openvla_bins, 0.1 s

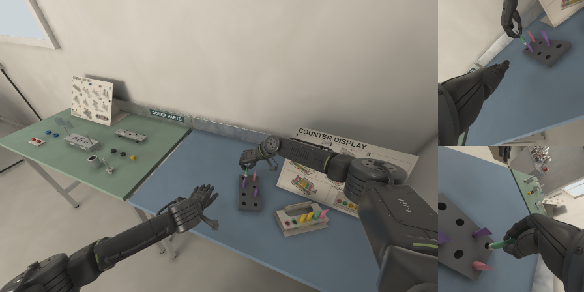R 127 98 778, 5 57 82, -99 -8 12, 3, tips 13 31 104, 20 47 105, 5 46 105, -8 34 54, -18 33 48. L -51 231 619, 2 70 71, -22 70 -68, 25, tips 46 -87 62, 23 -121 81, 4 -129 86, -15 -122 82, -33 -103 71. Base. Camera 691, 0 -76 -65

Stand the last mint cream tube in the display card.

138 134 114 124 147 138 0 128 128 128 128 128 128 128 128 128 128 128 128 128 127 128 128 128 128 128 128 128 78 128 128 128 128 128 128 128 128 128 128 128 128 128 128 128 128 128 128
